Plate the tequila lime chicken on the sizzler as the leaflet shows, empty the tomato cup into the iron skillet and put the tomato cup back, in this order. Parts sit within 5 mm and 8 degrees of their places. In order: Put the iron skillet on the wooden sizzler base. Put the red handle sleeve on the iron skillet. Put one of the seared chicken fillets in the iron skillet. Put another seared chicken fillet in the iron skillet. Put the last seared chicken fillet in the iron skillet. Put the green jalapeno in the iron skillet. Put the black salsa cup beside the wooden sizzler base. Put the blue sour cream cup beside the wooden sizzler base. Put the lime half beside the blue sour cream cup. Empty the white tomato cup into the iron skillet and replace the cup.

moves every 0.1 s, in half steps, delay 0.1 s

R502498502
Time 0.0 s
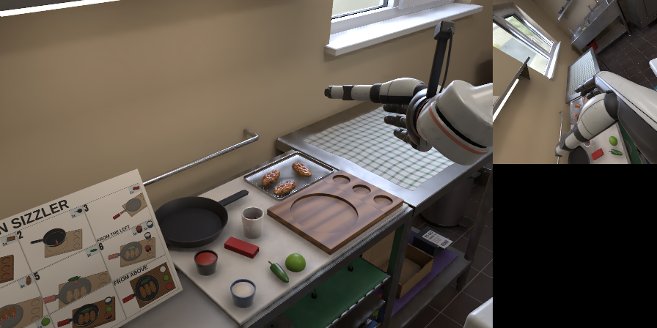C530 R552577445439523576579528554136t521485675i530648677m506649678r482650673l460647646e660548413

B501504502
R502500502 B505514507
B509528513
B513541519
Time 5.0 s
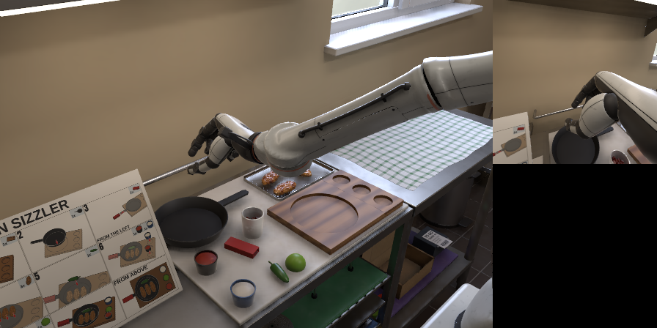C530 R468636487434573515487468594018t521538676i522593677m509562605r486557593l470556584e599551410

R523564575490476475500
R528560578490476475500
R533558582490476475500
R537554583492476475500
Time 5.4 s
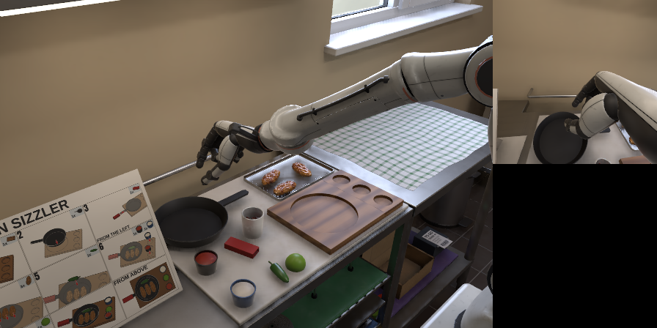C530 R473652502448585496463481591020t521537677i522595678m509562605r486557594l470556584e593556422

R539554581494474477500
R536556577494472479500
R529562560497472482500
R519566541499474484500
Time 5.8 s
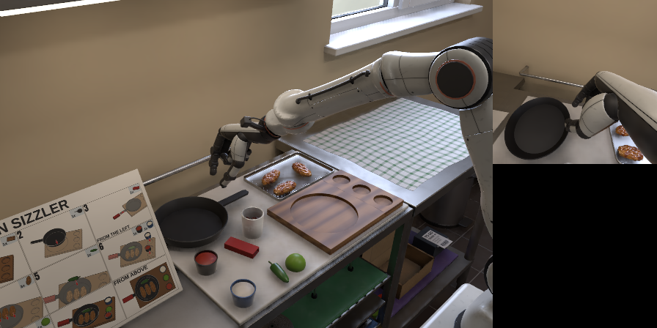C530 R481665518466592482443495582020t521537677i522595678m509562605r486557594l470556584e587564438

R509558519500478490500
R505546503499484494500
R503526495500490498500
R501508496
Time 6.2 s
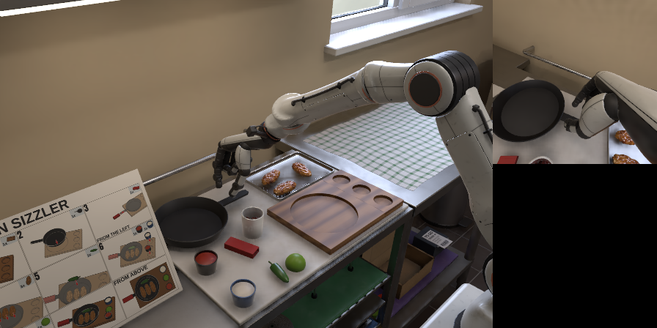C530 R483677521476594476430501572020t521537677i522595678m509562605r486557594l470556584e583571445

hold
hold
hold
hold
hold
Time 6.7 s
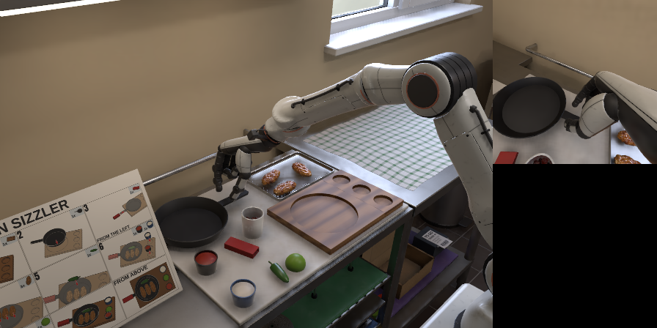C530 R483678521476594476430500571020t521537677i522595678m509562605r486557594l470556584e584571445

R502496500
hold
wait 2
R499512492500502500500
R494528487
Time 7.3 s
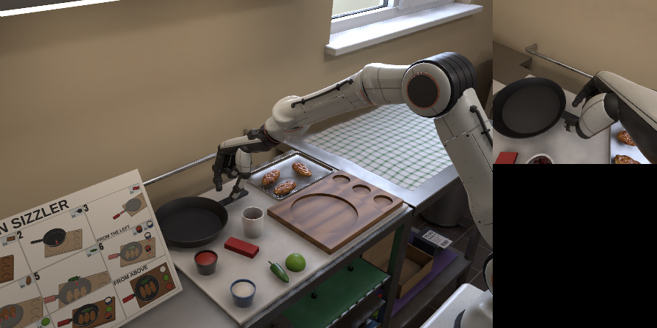C530 R483678521476594476430500571020t521537677i522595678m509562605r486557594l470556584e583571445

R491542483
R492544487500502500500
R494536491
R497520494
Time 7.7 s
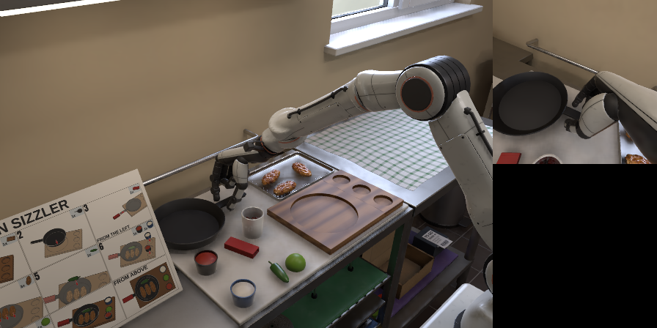C530 R481687518476594476431501572020t521537677i522595678m509562605r486557594l470556584e580573446

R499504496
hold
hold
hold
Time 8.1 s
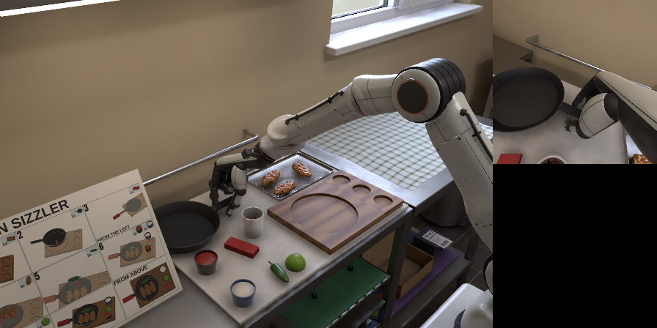C530 R481689517476594476431501572020t521537677i522595678m509562605r486557594l470556584e580574446

R504486501
R509472505
R512458510
R514454510
